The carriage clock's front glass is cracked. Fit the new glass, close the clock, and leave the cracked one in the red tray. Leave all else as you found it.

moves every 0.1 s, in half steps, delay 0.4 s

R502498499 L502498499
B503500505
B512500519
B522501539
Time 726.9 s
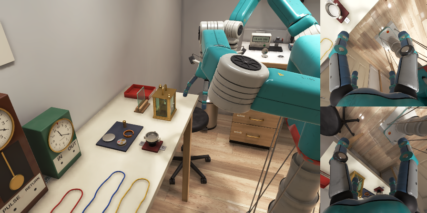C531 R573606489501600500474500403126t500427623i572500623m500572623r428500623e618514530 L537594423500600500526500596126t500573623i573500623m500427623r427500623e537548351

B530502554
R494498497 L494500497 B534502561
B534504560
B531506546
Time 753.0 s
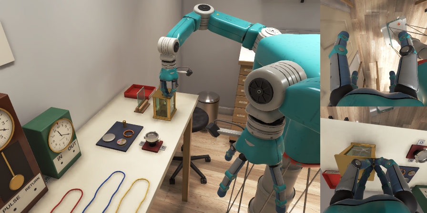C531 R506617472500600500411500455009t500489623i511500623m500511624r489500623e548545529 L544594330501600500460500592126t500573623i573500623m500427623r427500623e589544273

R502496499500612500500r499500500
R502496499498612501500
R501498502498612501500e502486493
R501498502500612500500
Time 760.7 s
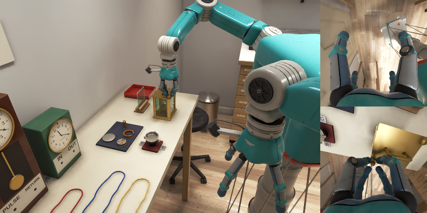C531 R507616472500600500583500555020t500483623i516500623m500516623r483500623e549534524 L544594331501600500460500592126t500573623i573500623m500427623r427500623e589544273

R502498499499614498500e501480482
R502496499499616498500
R502496499500616500500
R503498500500614500500
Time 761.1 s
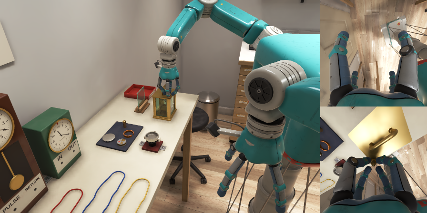C531 R506616472500600500596500472020t500483623i516500623m500516623r483500623e549530521 L544594331501600500460500592126t500573623i573500623m500427623r427500623e589544273

R503500500500614500500
R500502500500608500500e501478472
R500508500500568500500
R502512499500524500500
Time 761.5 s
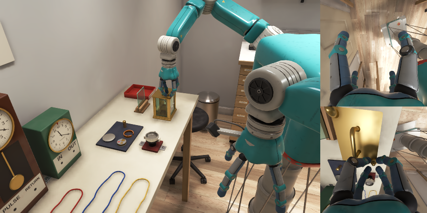C531 R507616472500600500541500409020t500483623i516500623m500516623r483500623e550526517 L544594330501600500460500592126t500573623i573500623m500427623r427500623e589544273

R503508500
hold
hold
R502498499500498500500t500503500i497500500m500496500r504500500
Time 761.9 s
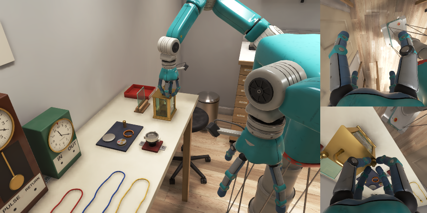C531 R506617472500600501471501404020t500483623i516500623m500516623r483500623e550522512 L544594330501600500460500592126t500573623i573500623m500427623r427500623e589544273

R500498500500496500500t500504500i496500500r505500500
R500498500500492500500t500504500i496500500m500495500r505500500
R501496502498484501500t500504500i496500500m500495500r505500500
R503496500500448500500t500499500i495500500m500500499r500500499
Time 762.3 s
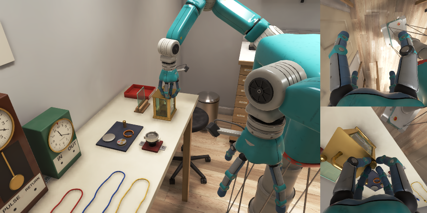C531 R507618472500600501470501405020t500483623i516500623m500516623r483500623e549522512 L544594330501600500460500592126t500573623i573500623m500427623r427500623e589544273

R503498500500410500500t500503498i494500497m500494496r507500496
R501498502500392500500t500508496i489500494m500488493r513500493
R501498502501388502500t500512494i485500491m500483491r518500490
R501496502501388502500t500507497i490500495m500489495r513500494
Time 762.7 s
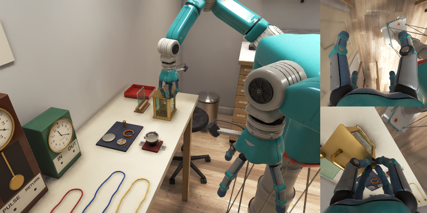C531 R506618472500600500481500402013t500487623i513500624m500513624r487500624e549523513 L544594330501600500460500592126t500573623i573500623m500427623r427500623e589544273

R503496500501390502500i490500494
R501496502500388500500e499516511
R501496502502388499500
R503498500501388502500
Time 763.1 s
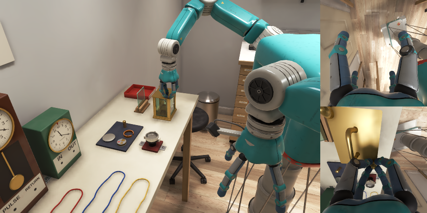C531 R507619472500600500557500418011t500488622i512500623m500512622r488500623e549527518 L544594330501600500460500592126t500573623i573500623m500427623r427500623e589544273

R503498500500388500500
R501496502500388500500
R501496502500388500500e498512507
R503496500501388502500
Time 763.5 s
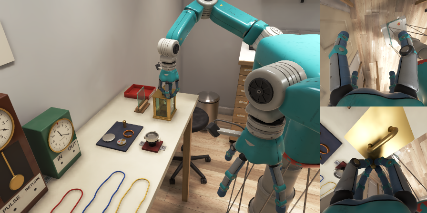C531 R507619472500600500597500477011t500488623i512500622m500512623r487500623e549531521 L544594330501600500460500592126t500573623i573500623m500427623r427500623e589544273

R503498500501388502500t500508495i489500494m499488493r514500492
R503498500500388500500t500509495i488500493m499487493r515500492
R501498502502388499500t500507496i490500495m499490495r512500494
R501496502502388499500m499490495e499510506
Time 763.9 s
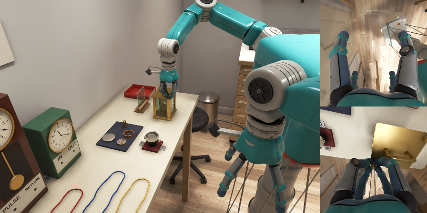C531 R506618472500600500582500558011t500487623i512500622m500512623r488500623e548535524 L544594330501600500460500592126t500573623i573500623m500427623r427500623e589544273

R503496500500388500500t500508496i489500494r512500493
R503496500500388500500t500507496i490500495m499490495r511500494
R503498500500388500500m499490495
R501498502500388500500t500508496i488500493m499488494r513500493e500506503
